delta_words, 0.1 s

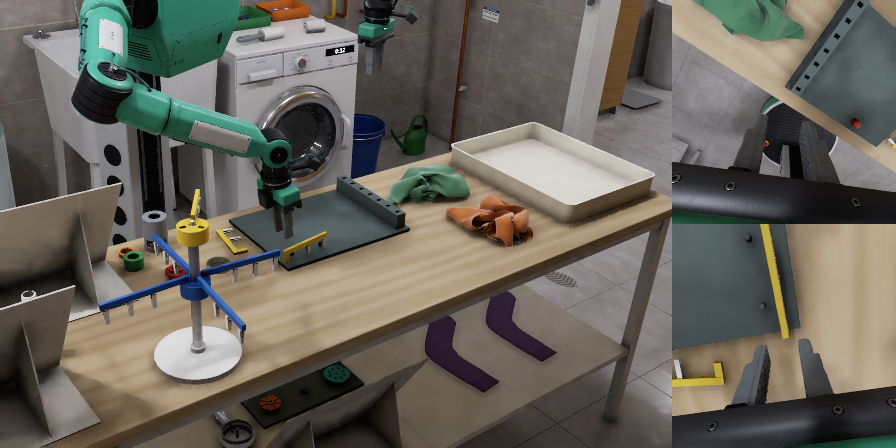R -81 915 1641, 12 99 7, 59 -2 -81, 28. L 125 659 2048, 0 100 0, -51 0 -86, 31. Base. Camera 1017, 2 48 88, 100 -4 0

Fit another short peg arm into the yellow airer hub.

R right 1 near 1 tipaway 0 L right 0 B500500500
